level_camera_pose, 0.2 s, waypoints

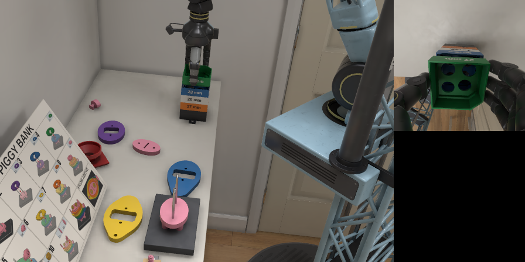R 43 699 1387, 0 100 0, 9 0 100, 86, tips 0 -57 176, 30 52 178, 0 52 178, -30 52 178. Camera 866, 4 56 83, 100 -7 0
R511675597500600500509500600086t500500500i500500500m500500500r500500500

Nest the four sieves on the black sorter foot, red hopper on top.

R510677597500600500508500600071t500522498i500486499m500487499r500487499
